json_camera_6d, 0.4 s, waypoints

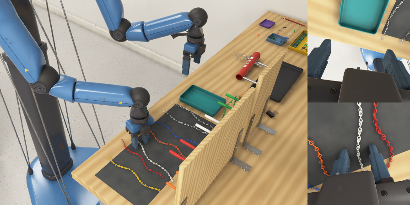R -53 155 1229, -1 77 64, -81 37 -45, 37. L 161 -157 1359, -3 75 66, -54 55 -64, 94. Camera 1797, 3 -75 -66
{"right": {"position": [-0.053, 0.155, 1.229], "rotation": [0.581, 0.528, -0.620, -0.814, 0.367, -0.450], "gripper": 0.037}, "left": {"position": [0.161, -0.157, 1.359], "rotation": [0.841, 0.378, -0.387, -0.540, 0.547, -0.640], "gripper": 0.094}}

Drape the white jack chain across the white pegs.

{"right": {"position": [-0.052, 0.155, 1.229], "rotation": [0.583, 0.525, -0.620, -0.813, 0.366, -0.453], "gripper": 0.000}, "left": {"position": [0.161, -0.157, 1.359], "rotation": [0.841, 0.378, -0.387, -0.540, 0.547, -0.640], "gripper": 0.094}}
